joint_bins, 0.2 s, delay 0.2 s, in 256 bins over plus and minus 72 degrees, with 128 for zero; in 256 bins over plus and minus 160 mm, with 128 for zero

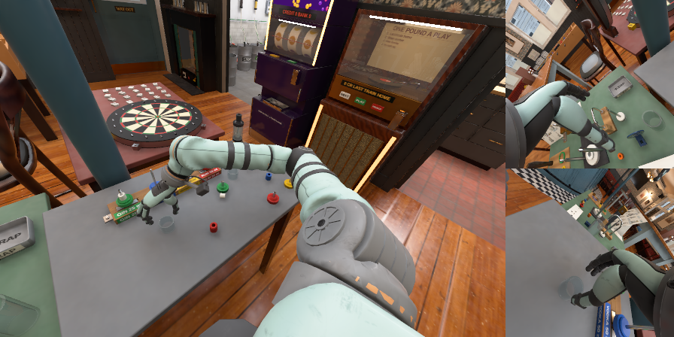R joints 43 63 -34 116 105 -75 3, 446 -177 62, 1 0 -100, 37 93 1, 49, tips 13 8 105, 18 69 106, 3 70 105. L joints 97 75 -61 113 109 -101 93, 515 205 284, 0 0 -100, -100 0 0, 81, tips 13 10 103, 18 -89 104, 3 -90 105. Torso joints 232. Base. Head -52 37. Camera 118 -69 514, 40 -63 -67, -78 -61 11

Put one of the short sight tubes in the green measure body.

128 128 128 128 128 128 127 156 128 128 128 128 128 128 128 128 128 128 128 128 128 128 128 128 255 128 128 128 128 128 128 128 128 128 128 128 128 128 128 128
